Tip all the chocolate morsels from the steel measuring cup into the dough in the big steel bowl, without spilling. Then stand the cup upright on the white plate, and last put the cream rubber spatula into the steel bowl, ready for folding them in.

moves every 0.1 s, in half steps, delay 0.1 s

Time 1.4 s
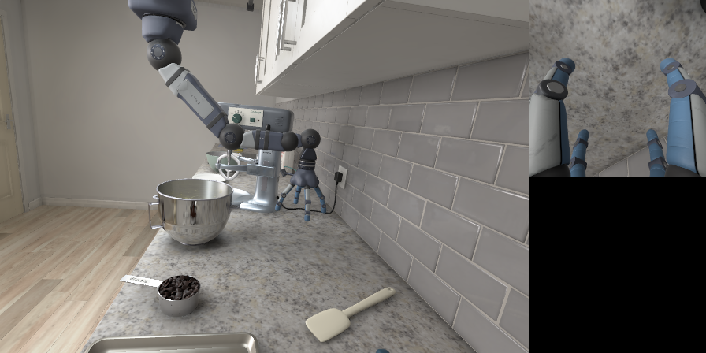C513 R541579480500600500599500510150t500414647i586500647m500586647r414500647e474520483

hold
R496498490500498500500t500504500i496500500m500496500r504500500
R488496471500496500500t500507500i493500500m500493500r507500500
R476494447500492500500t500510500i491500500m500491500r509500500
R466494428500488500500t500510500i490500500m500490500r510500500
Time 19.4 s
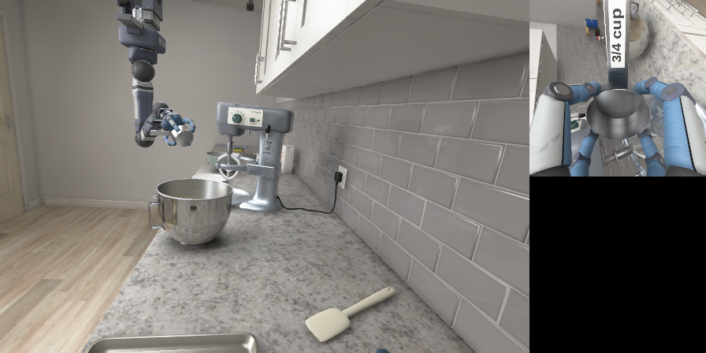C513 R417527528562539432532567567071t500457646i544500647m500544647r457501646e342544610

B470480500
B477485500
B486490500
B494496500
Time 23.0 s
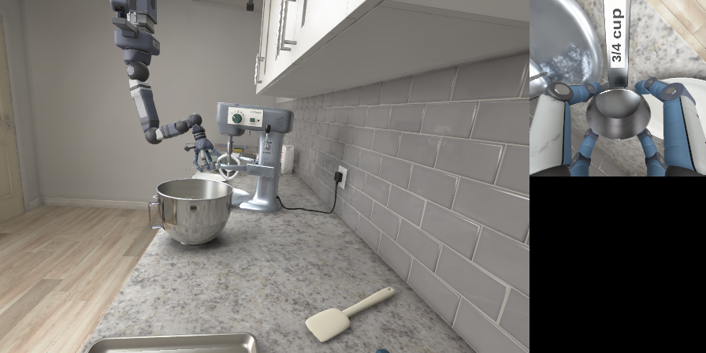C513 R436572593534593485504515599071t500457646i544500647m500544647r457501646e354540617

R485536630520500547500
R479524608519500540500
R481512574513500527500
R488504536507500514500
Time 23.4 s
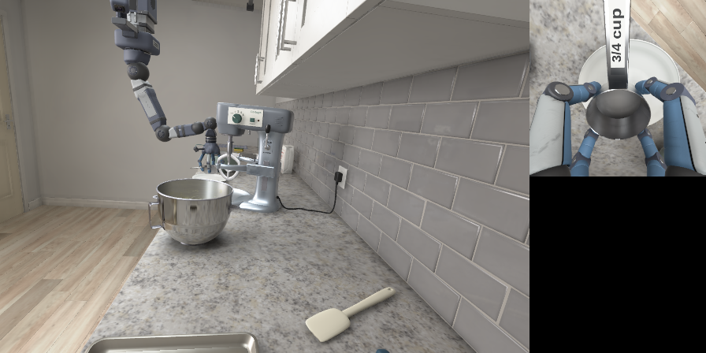C513 R432580619503600498502502600071t500457646i544500647m500544647r457501646e365536623

hold
hold
R500502500
R500516500
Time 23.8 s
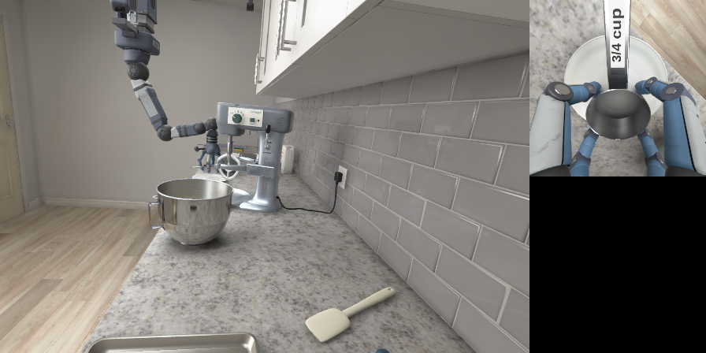C513 R431580622500600500502500600071t500457646i544500647m500544647r457501646e367535624

R500534500
R500540500
R500538500
R500530500
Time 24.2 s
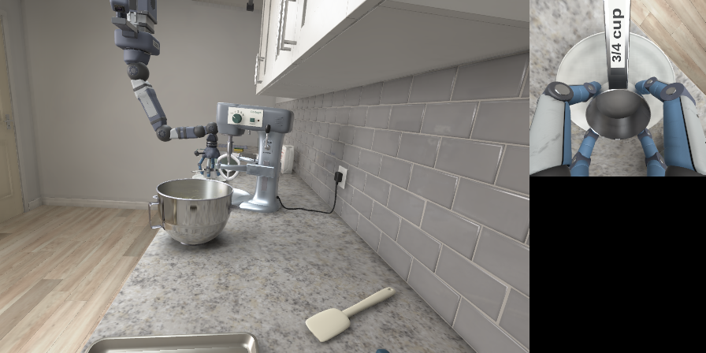C513 R431587622500600500502500600071t500457646i544500647m500544647r457501646e366536624

R500520500
R500508500
hold
hold
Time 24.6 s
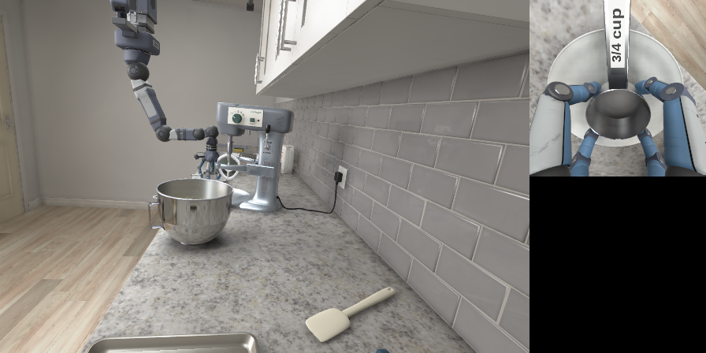C513 R431591622500600500502500600071t500457646i544500647m500544647r457501646e365536624

R500500500t500509498i487500497m500487497r512499497
Rt500499500i499500500m500499500r501500500
Ri501500500m500501500r499500500
hold
Rt500500499i501500500m500501500r500501500
Rt500499500r499500500
Rt500495500i505500500m500505500r495500500
Rt500492500i508500500m500508500r491499500
Rt500492500
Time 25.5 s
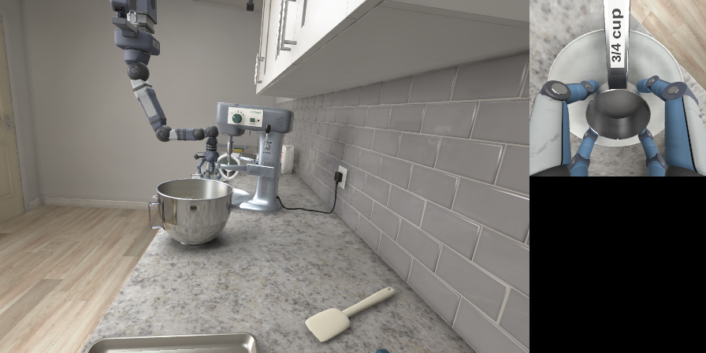C513 R431591622500600500502500600081t500452646i549500647m500549647r452501647e365536624

hold
hold
hold
R500490500
R500472500
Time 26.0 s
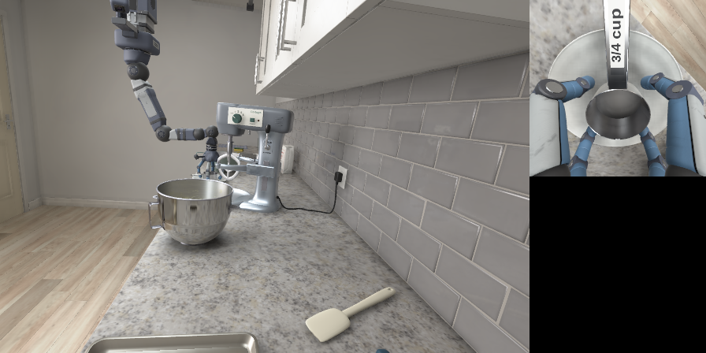C513 R431591622500600500502500600093t500445646i554500647m500554647r446500647e365536624

R500456500
R500450500
R503454493499500497500
R507466481499500493500
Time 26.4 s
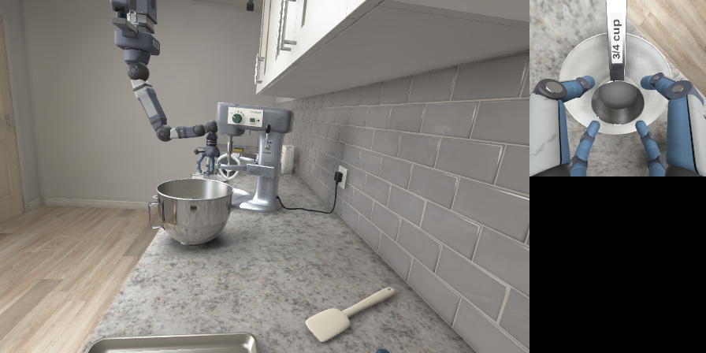C513 R431583622500600500502500600093t500445646i554500647m500554647r445500647e366536624

R508472464500500485500
R509472445498500478500
R503470422494502472500
R497466404489502468500
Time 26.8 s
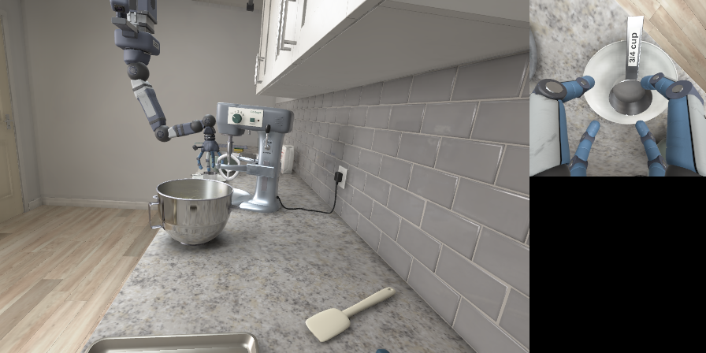C513 R433575614511599499502501600093t500445646i554500647m500554647r445500647e364537622

R483464396486504471500
R473464395484504474500
R465462393482504480500
R460460396483506484500
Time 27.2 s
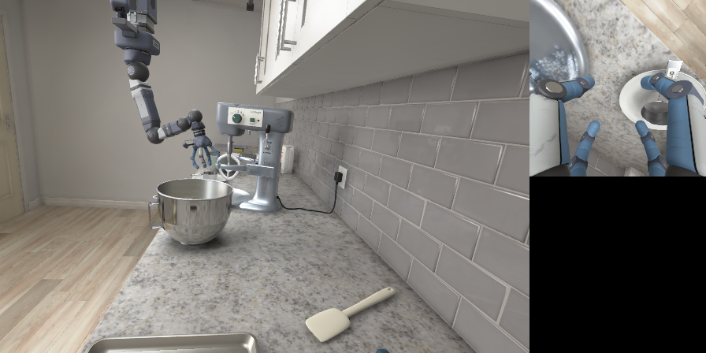C513 R430567592532594490505509599093t500445646i554500647m500554647r445500647e354540617

R462456396484508491500
R463454397486510497500
R473450395488510502500
R482448394493510506500
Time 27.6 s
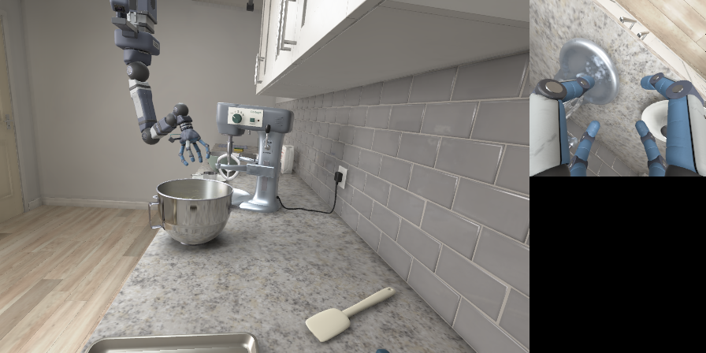C513 R422558569539589477511520597093t500445646i554500647m500554647r445500647e351540612

R494446396495510507500
R501450401498510506500
R503456411498510506500
R506464425499508504500
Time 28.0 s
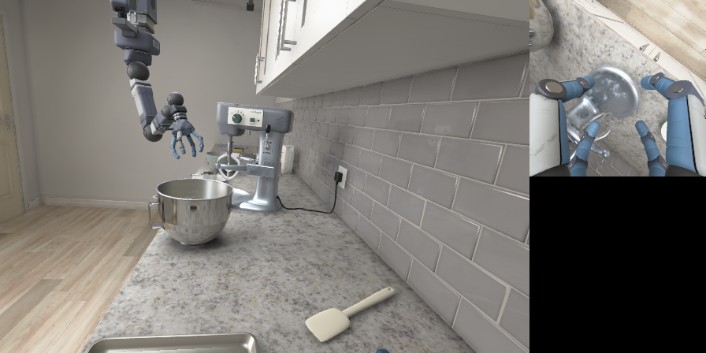C513 R419547547534590472517523596093t500445646i554500647m500554647r445500647e360534598

R507474445499506504500
R504482463
R502488479500502500500
R501496492
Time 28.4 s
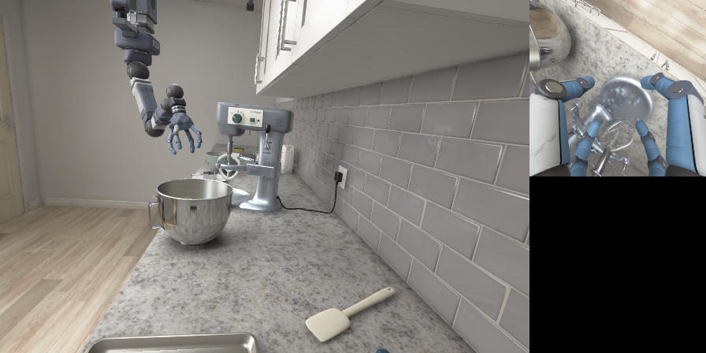C513 R420540534530591470521525595093t500445646i554500647m500554647r445500647e365527589

hold
hold
hold
hold
hold
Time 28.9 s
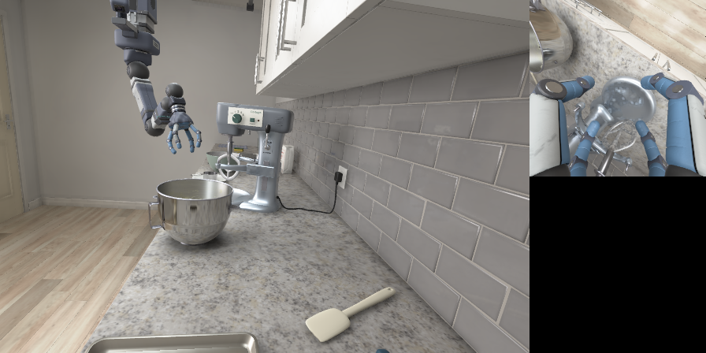C513 R420540533530591470521524595093t500445646i554500647m500554647r445500647e366526588

B503501500
B507503500
B512505500
B517506500
B522508500
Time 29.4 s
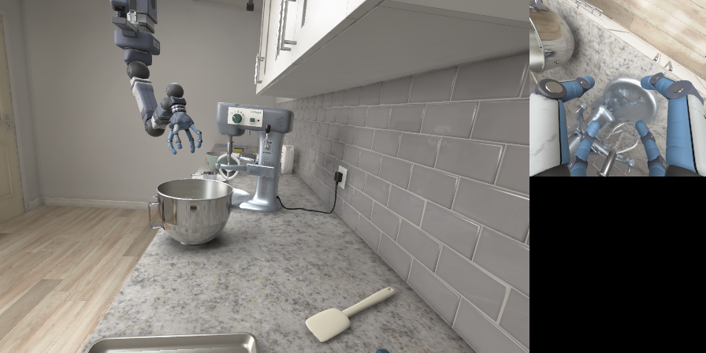C513 R422540530530590470521524595093t500445646i554500647m500554647r445500647e367526586

B526510500
B530512500
B535514500
B539515500
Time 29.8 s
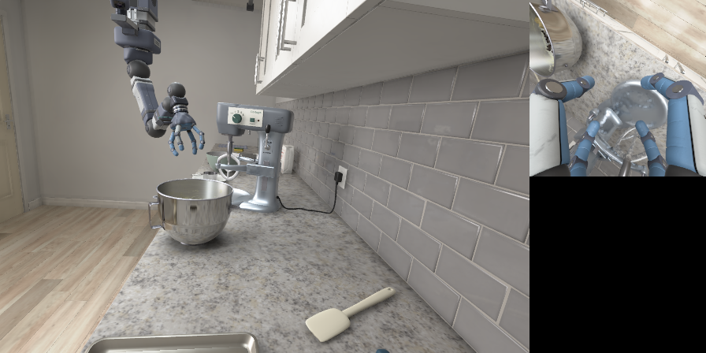C513 R427540520530590470521524595093t500445646i554500647m500554647r445500647e372526575

B543517500
B547518499
B550519499
B553521500
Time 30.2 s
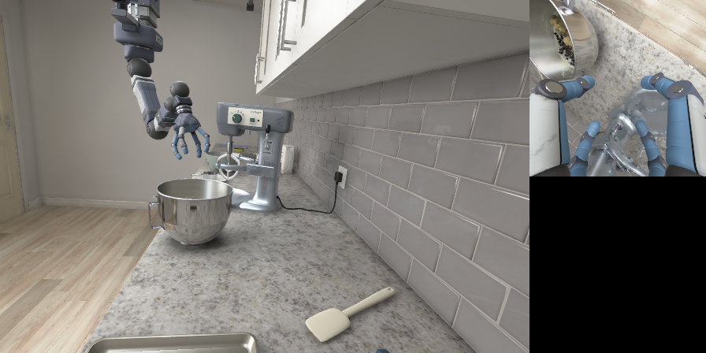C513 R436540502530590470522524595093t500445646i554500647m500554647r445500647e381526558

B557522500
B560523500
B562524500
B563525500
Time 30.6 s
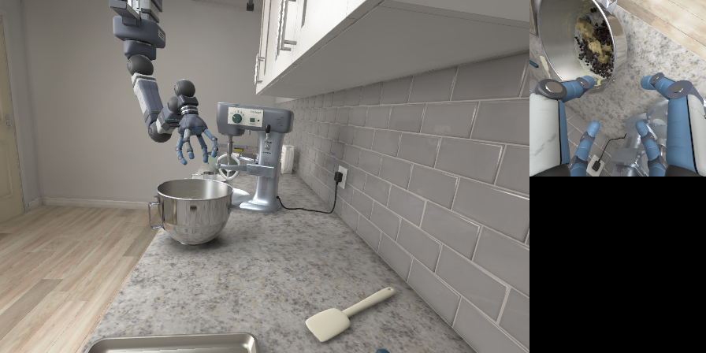C513 R448540478530590470522524595093t500445646i554500647m500554647r445500647e393526534

B565525500
B567526500
B568526499
B569527499
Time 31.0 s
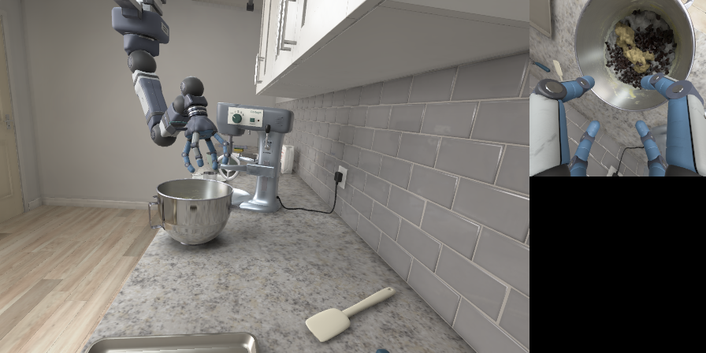C513 R462540451530590470522524595093t500445646i554500647m500554647r445500647e407526507

B570527500
B570527500
B569527500
B568527500
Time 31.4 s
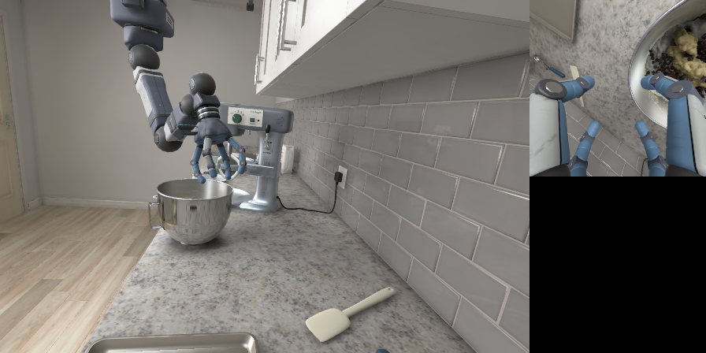C513 R476540422530590470522524595093t500445646i554500647m500554647r445500647e422526478

B568526500
B567525500
B565525499
B563525499
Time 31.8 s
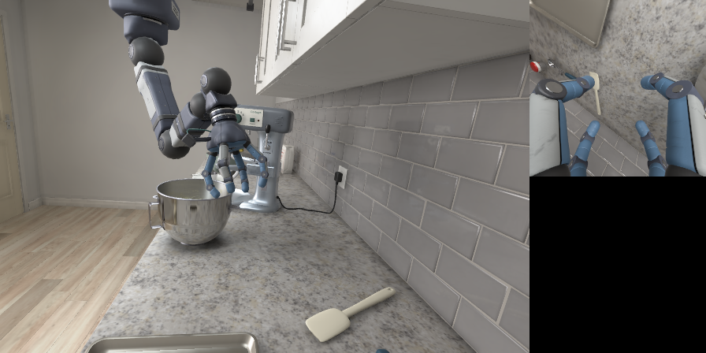C513 R491540394530590470522524594093t500445646i554500647m500554647r445500647e436526449

B560524500
B558522500
B555521500
B552520500
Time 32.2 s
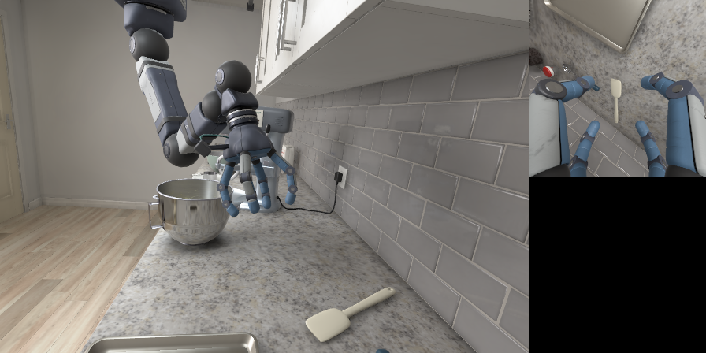C513 R504540368530590470522524594093t500445646i554500647m500554647r445500647e449526424

B549519500
B545518500
B541516500
B537514500
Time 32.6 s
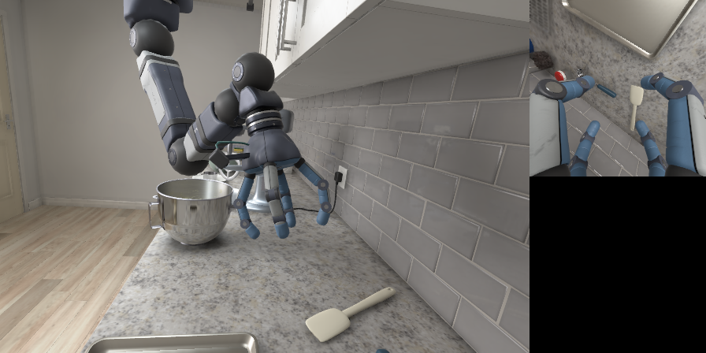C513 R514540347530590470522524594093t500445646i554500647m500554647r445500647e460526403

B533513500
B529511500
B524509499
B519507499
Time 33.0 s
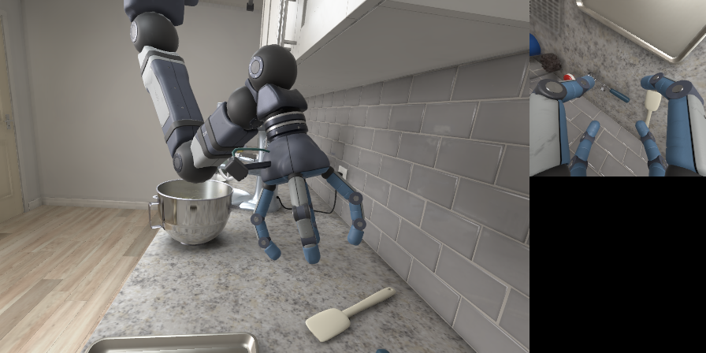C513 R521540333530590470522524594093t500445646i554500647m500554647r445500647e467526389

B515506500
B510504500
B505502500
hold
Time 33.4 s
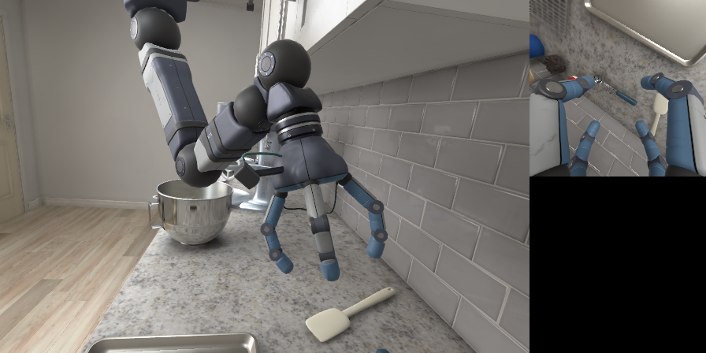C513 R524540326530590470522524594093t500445646i554500647m500554647r445500647e470526382

hold
hold
R500504500
R500516500e500516500
